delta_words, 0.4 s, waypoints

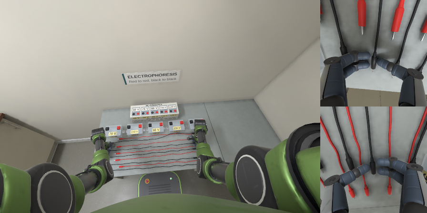R 289 1014 297, 0 100 2, -9 -2 100, 14, tips 0 -17 130, 12 15 131, -12 15 131. L -416 1018 232, 0 100 3, 9 3 -100, 13, tips 0 15 129, 12 -15 130, -12 -15 130. Base. Camera 1838, 0 84 55, 100 0 0

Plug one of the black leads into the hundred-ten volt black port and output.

R down 13 away 3 close 5t500505500i500496500m500496500 L right 1 down 10 near 1 close 3t500498501i500504501m500504501 B499500500
